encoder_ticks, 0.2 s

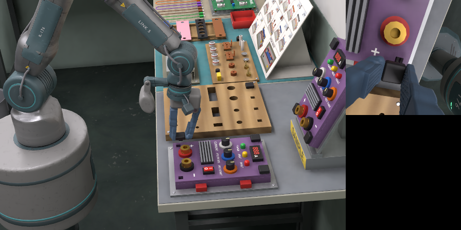R joints 30 22 117 -3 49 -102, 396 -225 872, -14 4 -99, -95 28 14, 27. Torso joints 87. Base. Camera 1 -1546 1827, 24 81 -54, 94 -33 -7
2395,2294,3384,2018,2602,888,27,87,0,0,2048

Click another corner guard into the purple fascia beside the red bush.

2405,2299,3396,2009,2587,885,16,87,0,0,2048
